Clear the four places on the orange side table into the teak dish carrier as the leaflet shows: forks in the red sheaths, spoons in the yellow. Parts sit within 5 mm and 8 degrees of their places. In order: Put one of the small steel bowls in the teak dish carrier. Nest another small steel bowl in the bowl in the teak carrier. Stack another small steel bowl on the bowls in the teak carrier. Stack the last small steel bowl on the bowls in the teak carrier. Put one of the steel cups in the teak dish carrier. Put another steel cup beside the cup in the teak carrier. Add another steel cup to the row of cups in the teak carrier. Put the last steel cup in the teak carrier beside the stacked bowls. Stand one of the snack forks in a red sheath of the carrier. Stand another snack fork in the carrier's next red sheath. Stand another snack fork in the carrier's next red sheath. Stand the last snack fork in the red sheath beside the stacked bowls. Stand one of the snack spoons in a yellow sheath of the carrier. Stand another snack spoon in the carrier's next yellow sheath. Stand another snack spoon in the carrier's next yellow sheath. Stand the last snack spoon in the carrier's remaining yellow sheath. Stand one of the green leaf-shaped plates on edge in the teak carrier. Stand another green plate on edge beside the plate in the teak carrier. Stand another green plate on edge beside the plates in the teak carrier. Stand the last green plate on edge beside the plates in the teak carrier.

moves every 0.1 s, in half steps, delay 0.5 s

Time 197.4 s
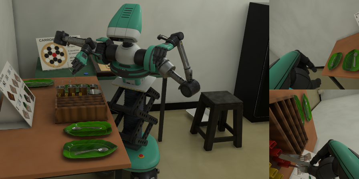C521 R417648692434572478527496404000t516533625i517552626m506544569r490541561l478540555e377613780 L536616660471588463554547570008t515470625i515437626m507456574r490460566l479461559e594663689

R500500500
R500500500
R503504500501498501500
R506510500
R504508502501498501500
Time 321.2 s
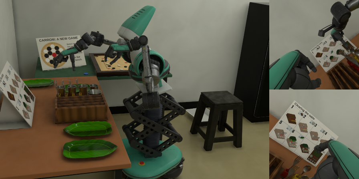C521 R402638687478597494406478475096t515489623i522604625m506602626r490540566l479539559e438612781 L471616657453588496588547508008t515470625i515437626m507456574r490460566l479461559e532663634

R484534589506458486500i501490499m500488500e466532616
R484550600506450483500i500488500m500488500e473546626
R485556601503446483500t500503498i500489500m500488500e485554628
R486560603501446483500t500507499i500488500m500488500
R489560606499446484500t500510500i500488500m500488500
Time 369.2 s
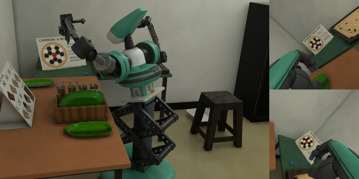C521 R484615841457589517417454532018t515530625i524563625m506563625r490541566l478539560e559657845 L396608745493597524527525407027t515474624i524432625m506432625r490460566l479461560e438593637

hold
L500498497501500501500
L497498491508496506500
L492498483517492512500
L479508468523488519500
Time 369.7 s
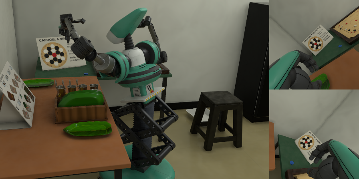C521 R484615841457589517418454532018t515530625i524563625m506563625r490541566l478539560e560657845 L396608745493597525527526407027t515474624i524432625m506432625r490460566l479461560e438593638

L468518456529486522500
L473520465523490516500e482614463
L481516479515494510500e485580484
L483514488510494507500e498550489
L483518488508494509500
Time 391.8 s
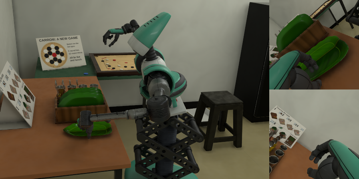C521 R460615757455589490414454480018t515530625i524563625m506563625r490541566l478539560e520657803 L452696594496597525517526405026t515474624i524433625m507433625r490460566l478461560e534636551

L501498501
hold
Lt500501500
hold
hold
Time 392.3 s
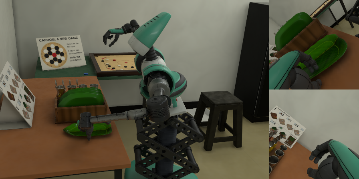C521 R460615757455588490414453480018t515530625i524563625m506563625r490541566l478539560e520657803 L452698594495597525517526405025t515473624i524433625m507433625r490460566l478461560e533636551

Lt500498500i500501500m500502500
Lt500496500i500504500m500504500
Lm500504500
Lt500496500i500504500m500504500
Lt500497500i500504500m500505500
Lt500497500i500504500
Lt500497500i500505500m500505500
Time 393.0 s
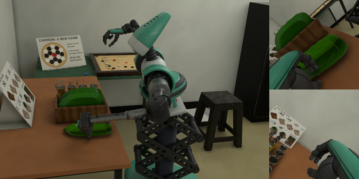C521 R460615757455589490414454480018t515530625i524563625m506563625r490541566l478539560e520657803 L452698594496597525517526405025t515473624i524433625m506434625r490460566l478461560e534636551

Lt500497500i500505500m500505500
Lt500496500i500505500m500505500
Li500505500m499500500
Lt499496500i500505500m500498500
Lt500496499i499502499m500503499
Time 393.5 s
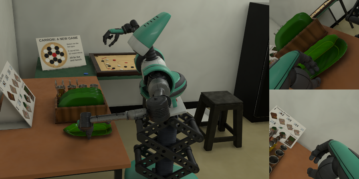C521 R460615757455589490414454480018t515530625i524563625m506563625r490541566l478539560e520657803 L452698594496597525517526405013t515468624i524440625m506441625r490460566l478461560e534636551

Lt501490497i499504498m500507498r500500497l501499498
Lt502485494i498507496m499509496
L500498500r500500497l501499497
L501482499t501485494i498508497m499509496r500500497l501500497
L501460499i499507498m500508497r500500497
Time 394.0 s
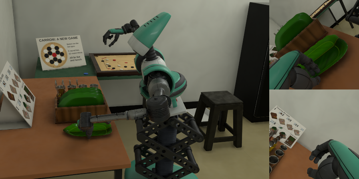C521 R460615757455589490414453480018t515530625i524563625m506563625r490541566l478539560e520657803 L452698594496597525517526405006t515465625i524445626m506443625r490460566l478461560e534636551

L500440500t502485495r500500497l500500498
L500428500
L500422500i498507497r500499497l500500498
L500420500
L500414500t501489496i498507497r500499497l500499498
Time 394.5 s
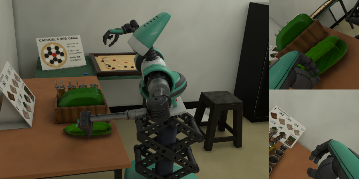C521 R460615757455589490414454480018t515530625i524563625m506563625r490541566l478539560e520657803 L452694594496597526517526405002t515463624i523446625m506446625r490460562l479460556e535636551

L500404503
L498392507
L495384513t501491497i498508497m499508496r499499499l500499499
L491382522
L486384535
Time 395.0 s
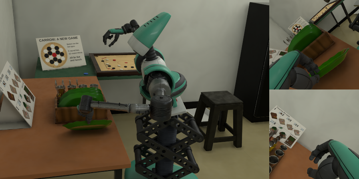C521 R460615757455589490414454480018t515530625i524563625m506563625r490541566l478539560e520657803 L452675594495597525517526405000t516460623i523447625m507447625r490459558l479460553e536635550

L478392550497498497500r500498499e442466511
Re500500500 L472400564496496496500e436456516
L466410578497494494500e431450523
L461424588496492493500e425448531
L458434596493494493500e425446540
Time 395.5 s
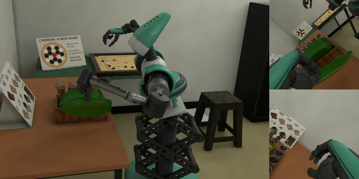C521 R460615757455589490414453480018t515530625i524563625m506563625r490541566l478539560e520657803 L450645598496597525517525405000t516459623i523446625m506447625r490458556l478459552e531632551

L458444602490494493500e420440552
L458456607485496492500e418442565
L458468613478496491500e418438582
L460486619471498489500e423436599
L464502623462502492500e429436618
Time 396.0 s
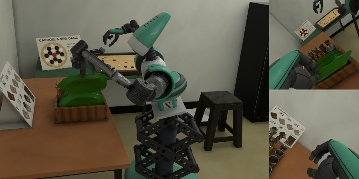C521 R460615757455589490414454480018t515530625i524563625m506563625r490541566l478539560e520657803 L441621618500598521522520405000t516460623i523446625m506447625r490457556l478458551e513620556

L473526618454504494500e436448628
L485548607448506494500e447462631
L494572585446506495500e460480616
L501588562451506497500e473492594
L503578535463504499500
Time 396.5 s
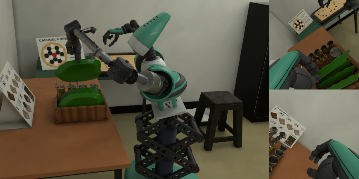C521 R460615757455589490414454480018t515530625i524563625m506563625r490541566l478539560e520657803 L430612647510599500526497403000t516460623i523446625m506447625r490457556l478458551e491603576

L502554514477502499500
L503528503489502500500
L503510500
hold
hold
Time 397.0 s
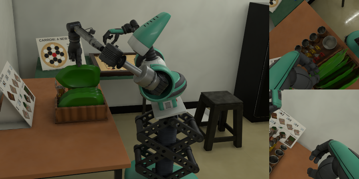C521 R460615757455589490414454480018t515530625i524563625m506563625r490541566l478539560e520657803 L427629669515588454519452414000t516460623i523447625m506448625r490457556l478458551e477594608

L498512504503502497500
L498526510504504493500
L500536508506504495500
L500540506508502500500
L498538504518500505500
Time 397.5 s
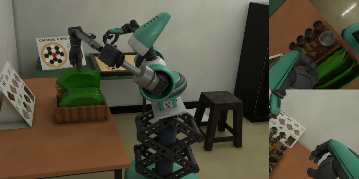C521 R460615757455589490414453480018t515530625i524563625m506563625r490541566l478539560e520657803 L428634670514584448518446418000t516460623i523447625m506448625r490457556l478458551e476595613

L498534504525500507500e503518451
L501534501527500505500e506518448
L501538499524500505500
L501538499521500505500
L500534500518500505500t500491497m499507495
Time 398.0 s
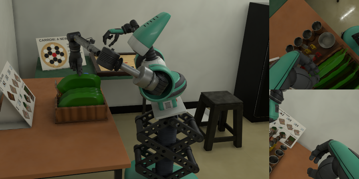C521 R460615757455589490414454480018t515530625i524563625m506563625r490541566l478539560e520657803 L427643672515587453515451414000t516460623i523447625m506448625r490457556l478458551e474599611

L500518500
L501504499
hold
hold
L501506501501500499500
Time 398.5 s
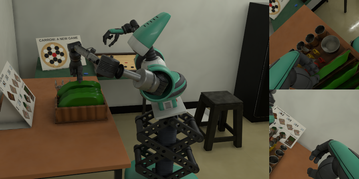C521 R460615757455589490414454480018t515530625i524563625m506563625r490541566l478539560e520657803 L427654673510596472517471406000t516460623i523447625m506448625r490457556l478458551e474605598

L503514500
L503518500501500499500
L501518501
L501516501
L500512500
L501506499
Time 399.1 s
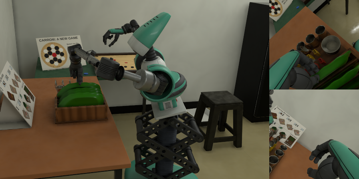C521 R460615757455589490414453480018t515530625i524563625m506563625r490541566l478539560e520657803 L427656673510596475518474405000t515460623i523447625m506447625r490457556l478458551e475608595

hold
hold
hold
L500498500
hold
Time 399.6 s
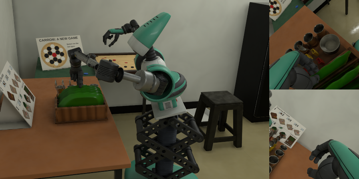C521 R460615757455589490414454480018t515530625i524563625m506563625r490541566l478539560e520657803 L427661673510596476518474405000t515460623i523447625m506448624r490457556l478458551e474610595

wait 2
L501502499503500500500t500495498i499505498m500505497
L501504499t500499500i500501500m500501500
L501504499506500500500t500501500i500499500m500499500
L503504497510500502500t500501500i500498500m500498500
L503502497510500502500t500502500i500498500m500498500
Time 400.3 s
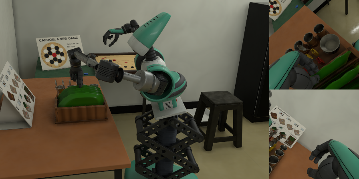C521 R460615757455589490414454480018t515530625i524563625m506563625r490541566l478539560e520657803 L427660673510596476517474405000t515460623i523447625m506447624r490457556l478458551e474610595

L502500496507500502500t500502500i500497500m500497500
L501500499504500502500t501507500i500493500m500493500r500502502l500501502
L501496499t501508501i500493500m500493500r500501504l501503503
L500482500m500494501r500502507l501502505
L503464500t500501501
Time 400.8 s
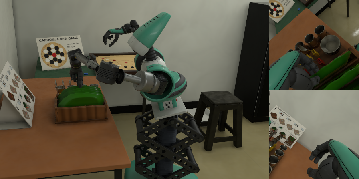C521 R460615757455589490414454480018t515530625i524563625m506563625r490541566l478539560e520657803 L428661672509598481518479404003t515463623i523445625m506446625r490457556l478458551e475611592

L508442500r500500504
L521430502501502499500r500500502l500500502e513472499
L556440505r500500502e523470484
L590456506501504499500l500500502e531476469
L607466504r500500502e535478464
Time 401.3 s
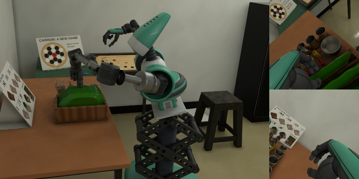C521 R460615757455589490414454480018t515530625i524563625m506563625r490541566l478539560e520657803 L428659672509598483518482403019t515471624i523437625m506438625r490459561l479461555e476612590

L609466503r500501501l501500501e538474467
L605468504500498500500r500501501e536476472
L595470505e532478479
L572478504499498499500
L544484503499498499500
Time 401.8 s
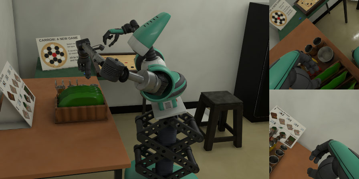C521 R460615757455589490414454480018t515530625i524563625m506563625r490541566l478539560e520657803 L442644673509598484516483403018t515470625i523437625m506437626r490459565l478461558e480605587

L520492501
hold
hold
hold
hold
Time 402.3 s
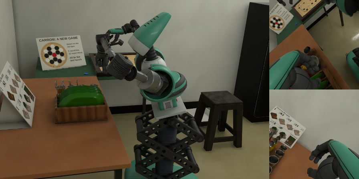C521 R460615757455589490414453480018t515530625i524563625m506563625r490541566l478539560e520657803 L466637674508598484517483403018t515470625i523437625m506437626r490460566l479461559e489599580

hold
hold
hold
hold
hold
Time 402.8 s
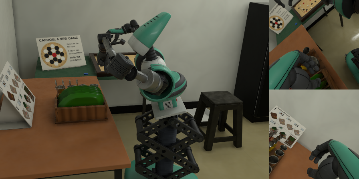C521 R460615757455589490414454480018t515530625i524563625m506563625r490541566l478539560e520657803 L468636674509598484517483403018t515470625i523437625m506437626r490460566l479461559e490599580

hold
hold
hold
hold
hold
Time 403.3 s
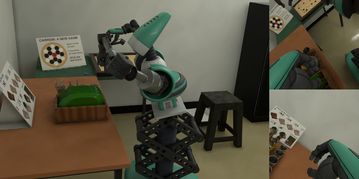C521 R460615757455589490414454480018t515530625i524563625m506563625r490541566l478539560e520657803 L468636674509598484517483403018t515470625i523437625m506437626r490460566l479461559e490599580

done
